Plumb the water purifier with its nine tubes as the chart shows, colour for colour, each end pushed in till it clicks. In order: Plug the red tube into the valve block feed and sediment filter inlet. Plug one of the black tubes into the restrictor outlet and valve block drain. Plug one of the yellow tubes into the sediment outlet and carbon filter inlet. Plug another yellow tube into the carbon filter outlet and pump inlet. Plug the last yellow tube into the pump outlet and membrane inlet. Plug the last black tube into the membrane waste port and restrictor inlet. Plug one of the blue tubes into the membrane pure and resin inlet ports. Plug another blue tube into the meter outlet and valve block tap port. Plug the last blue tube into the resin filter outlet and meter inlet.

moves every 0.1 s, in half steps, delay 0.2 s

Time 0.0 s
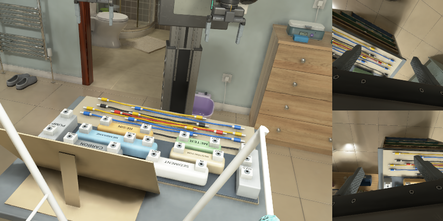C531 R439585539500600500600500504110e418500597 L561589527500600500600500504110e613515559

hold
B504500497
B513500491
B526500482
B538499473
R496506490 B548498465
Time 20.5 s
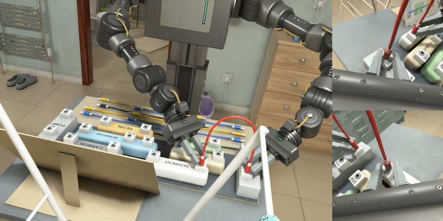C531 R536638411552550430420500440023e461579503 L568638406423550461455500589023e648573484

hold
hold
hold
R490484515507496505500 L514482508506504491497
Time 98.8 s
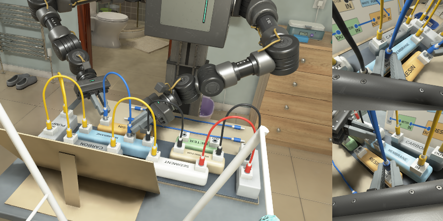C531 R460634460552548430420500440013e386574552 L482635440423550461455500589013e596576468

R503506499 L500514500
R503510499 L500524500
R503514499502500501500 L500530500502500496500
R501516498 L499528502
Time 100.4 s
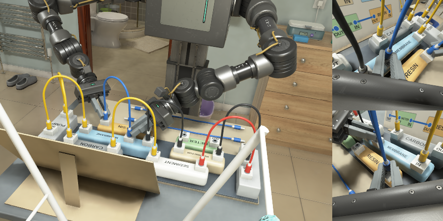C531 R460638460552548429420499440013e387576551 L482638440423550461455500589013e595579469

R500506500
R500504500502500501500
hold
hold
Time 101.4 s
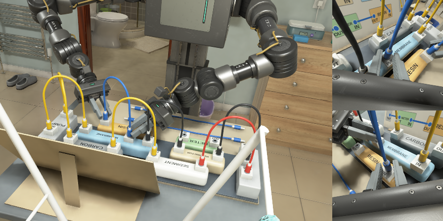C531 R460638460552548430420500440023e387576552 L482638440423551461455500589023e595578469

hold
hold
R490482515501498503500 L518480509501502498500
R477464536505496504500 L537462519502504494500
R461452558510494508500 L561450531505506489500
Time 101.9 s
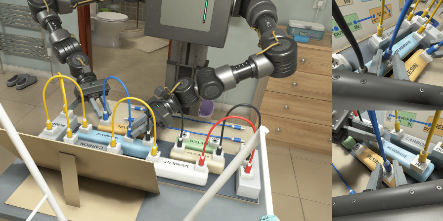C531 R460638460552548430420500440023e387576552 L482638440423551461455500589023e595578469

R454452570516490513500e469430554 L576450542509510482500e558418495
R455458573521488517500 L588456544512512477500
R468474567524486521500 L590472543512514470500
R490490556527484524500 L590488539513516468500
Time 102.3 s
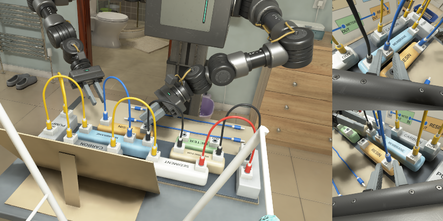C531 R453629470552556436423499437023e381565561 L494629446425558467459500591023e606566467

R510500545527484524500 L587500535514516467500
R525510534526486526500 L583510534512514466500
R534514529525484528500 L582514533510516465500
R537516526524484527500 L579516534510516465500
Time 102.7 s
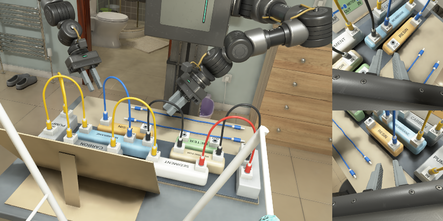C531 R450625483548574452430500429023e380554563 L512625454437575479469500595023e615551469

R539516527523484529500e554452416 L580518532510516465500e500456506
R541516525523484529500 L578518532507516466500
R541516525521486528500 L578518532505516465500
R541516525520486530500 L580518532506514464500
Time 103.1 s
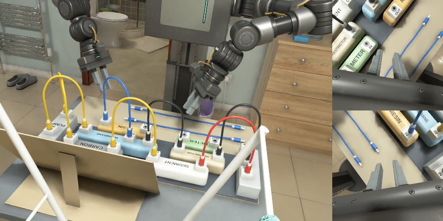C531 R457628489536589471438499421023e388545547 L529628461455589491480500598023e618542471

R540516525518484529500 L578518532506514464500
R540516523518484529500 L577518533504516465500
R541516525518486531500 L577518533502516464500
R541516525516486530500 L578518532501516466500e474476500
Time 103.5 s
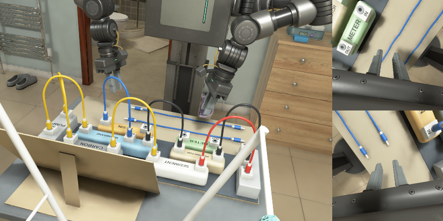C531 R466632494518598488448499415023e404538529 L546632468478598498491500600023e616536472

R541516525516484530500 L578516532499516465500e468482498
R540516525515484532500 L578516532499516465500e465490496
R540516525513486531500 L575518533499514465500e461498495
R539518522512486533500 L572518529497514464500
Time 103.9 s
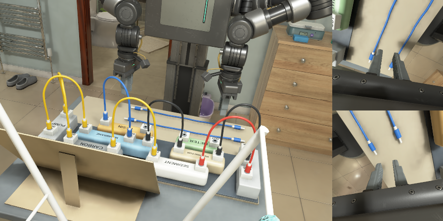C531 R475635499496600501458500409023e427535514 L562635475503600499503501600023e611532472

R535522521512484533500e640502468 L565522526497516464500
R526530517511484532500e645504479 L547530521495516464500
R514534508509486532500e622520487 L527536513494514467500
R505532504507488526500 L511534505493512474500
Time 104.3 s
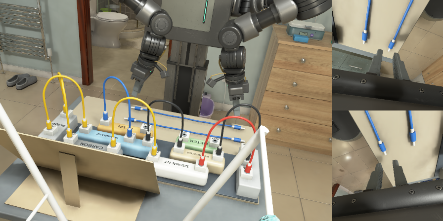C531 R483640504472596509468500405023e455535505 L578640481528596496514500599023e602533470

R500526500505492519500 L502526501497508481500
R500516500503496510500 L497514501498504488500
R501504503501498503500
hold
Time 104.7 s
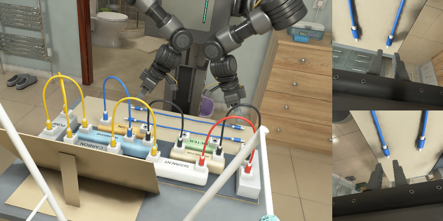C531 R485646505453588511477499403023e476541503 L582646483545588489523500597023e585541468

R500500500
R499504497 L500504500
R498518499 L502518501499500497500
R496532498501500503500 L502532501500500496500
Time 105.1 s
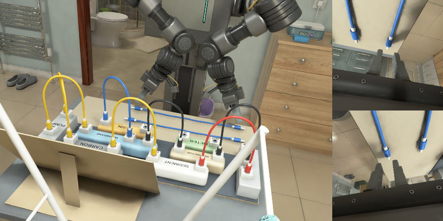C531 R485647506452587511478500403023e477542503 L581647483547587489523500597023e583542469

R496536498 L502534501
R498532499 L502530501499500497500
R499526502 L500524500
R499518502 L499518502
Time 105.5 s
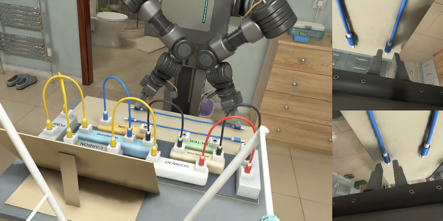C531 R484652505451586511477500403023e478547502 L582652483549586489523500597023e581548468

R499510502 L499510502
hold
hold
R501498498500500500477 L500498500500500500477
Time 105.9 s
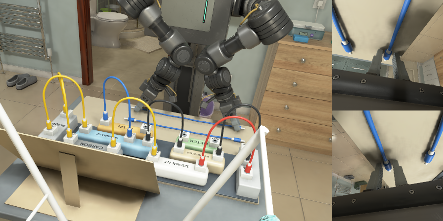C531 R484656505451586511477500403023e479550502 L582656483550586488523500597023e580552468

hold
R500500500 L500500500
hold
hold
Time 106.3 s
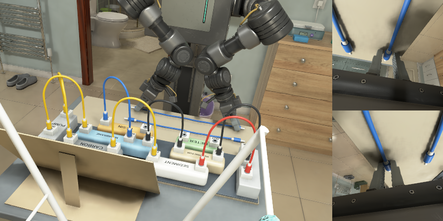C531 R484656505451586511478500403014e479550502 L582656483550586488523500597018e580552468

hold
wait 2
R506482500497504492500 L495482502503496510500
R512462498496508483500 L490462503503492519500
R517446496493512474500 L483446504506488528500
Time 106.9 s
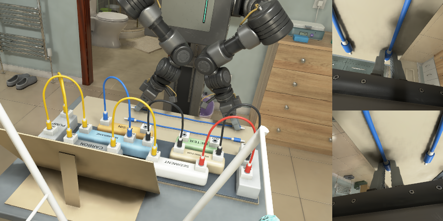C531 R484656505451587511477500403014e479550502 L582656483549586488523500597013e580552468

R523438492491514468500 L481440503506486533500
R528440485490516466500 L483440495505484535500
R533446477488516465500 L486446488505484535500e614448522
R539456468488516467500 L489456480505484536500e618468528
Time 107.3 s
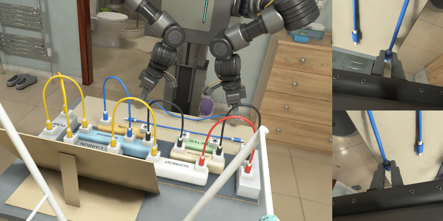C531 R488644504470595509469499405014e466540503 L578645483531595495514501599013e596540468

R544464462488516467500 L492464473503486536500e626502530
R551470449485514468500 L496470462500486537500e624520535
R556476443485514468500 L499478454501484535500
R560484438483516467500 L501484451498484536500
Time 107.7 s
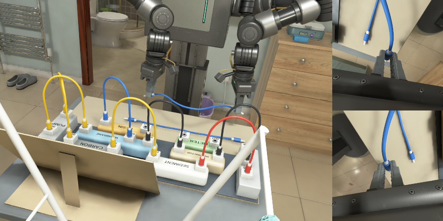C531 R497635497495600502457500410014e451533506 L576635478505600500503500600013e621534474

R559488433482516469500e478520500 L500486448498484536500
R560488432482516471500e488520497 L502488447496484535500
R562488432480516470500e491526496 L503488445496484535500
R562488432478516469500e493532495 L503490445494484536500
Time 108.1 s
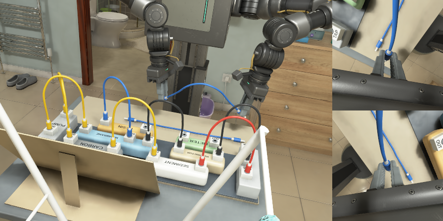C531 R510632483517598490447500415014e445536507 L576632468479598499491500600013e643539482

R562490432478516469500 L500488446492486536500
R562488432477514471500 L500488446492486536500
R560488432476514473500 L500488446492484536500
R562488432476516473500 L502488447490484535500
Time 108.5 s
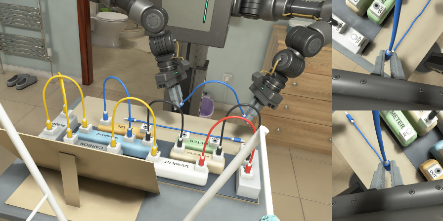C531 R522629470534591474439500421014e444542506 L577630457458590492481500598013e657546491

R564490433475516472500 L503486445488484534500
R564490433474516474500 L502488447489484532500
R561490434473516476500 L500490446488484534500
R558498437473514476500e531556493 L496498451486484533500
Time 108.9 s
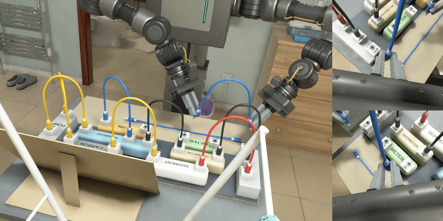C531 R537627453547575453429500429014e447551504 L577627444436574479468500595013e665554498

R551508443472514478500e532560496 L493508458486484533500
R535518460475512481500 L489516469487488527500
R520522478482510486500 L487520484491492518500
R509518493 L489514495496494509500
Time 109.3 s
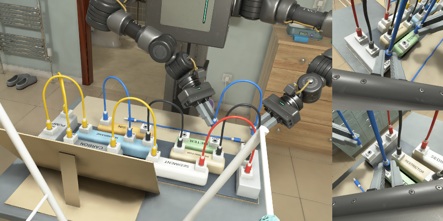C531 R548626440552556435422500437014e453563502 L576627434424555465458499591013e668561501

R503506499496502498500 L493504501498498504500
hold
hold
L500500500
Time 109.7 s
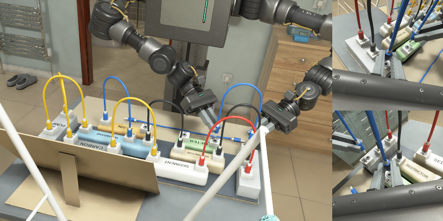C531 R550629438552549430420500440014e455570503 L575629433422548461455500589013e667565501

hold
L498500499
R499500502 L497500501
L497500501
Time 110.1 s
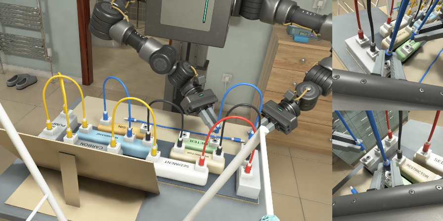C531 R550629438552549430420500440014e455570503 L575629433422548461455500589013e667565501

hold
hold
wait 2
R502506501 L499506502
R504514502 L498512504
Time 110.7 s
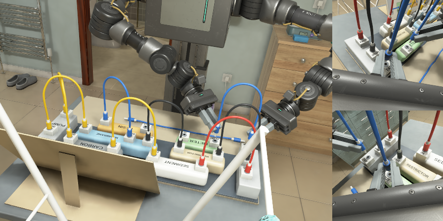C531 R550629438552549430420500440014e455570503 L574630433422549461455500589013e667565501

R504518502 L498518506
R504518502499500497500 L497518503
R501514503 L497514501501498498500
R499512502 L497510501
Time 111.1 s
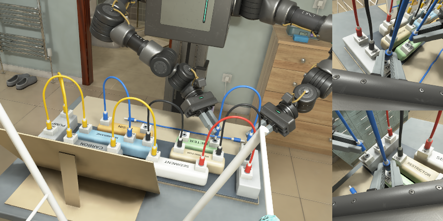C531 R550632439552549430420500440014e456572503 L574632433422549461455500589013e667566500

R498508499 L499508502
R500506500 L500508500
R500506500 L500506500
R500506500 L500504500
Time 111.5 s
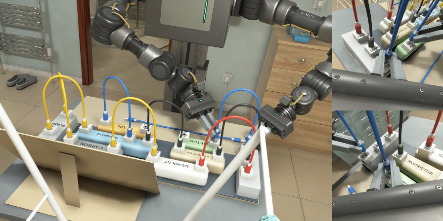C531 R550634439553548430420501440014e456574503 L574635433422549461455500589013e666567500

R500506500
L500504500
hold
R500504500501498503500
